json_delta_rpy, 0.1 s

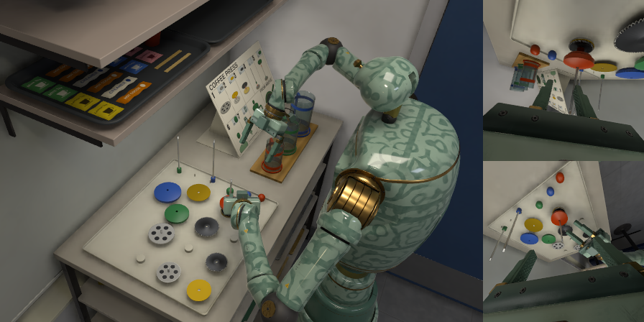R 408 -3 257, 17 46 -87, -95 32 -1, 110. L 409 96 118, 44 -74 -51, 86 50 2, 40. Base. Camera 5 1010 1165, 30 -68 -66, -89 -46 6

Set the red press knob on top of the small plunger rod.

{"left": {"position": {"x": -11.7, "y": -16.1, "z": -5.6}, "rotation": {"roll": 2.4, "pitch": 0.9, "yaw": -1.6}}}
